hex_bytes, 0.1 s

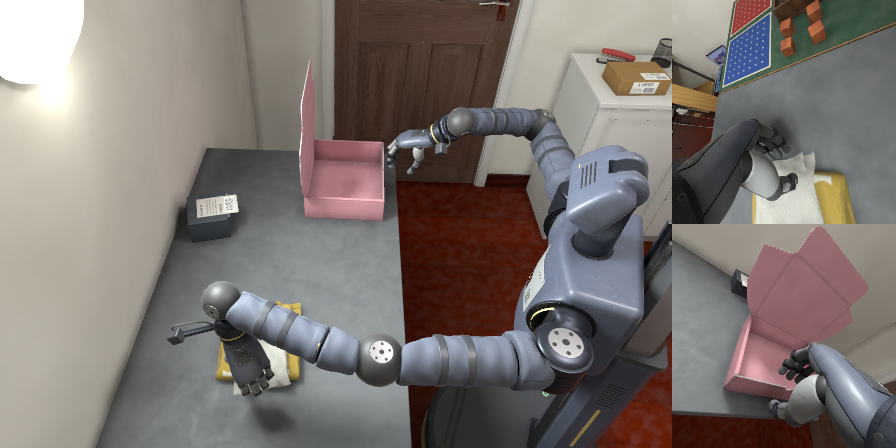R 193 914 1156, -16 99 6, -91 -17 37, 39, tips 15 20 124, 21 74 125, 4 74 125, -13 75 122, -28 76 109. L -188 1008 559, -8 95 31, -46 -31 83, 30, tips 15 -24 124, 21 -69 125, 4 -69 125, -13 -70 122, -28 -72 109. Base. Camera 1879, 1 70 71, 100 -1 0

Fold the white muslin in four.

8008008008008008009778008008008008008008008008008008008008008008007F98047F28167EC8BBAC68008008008007F48008007F4800800800800800800800800800800
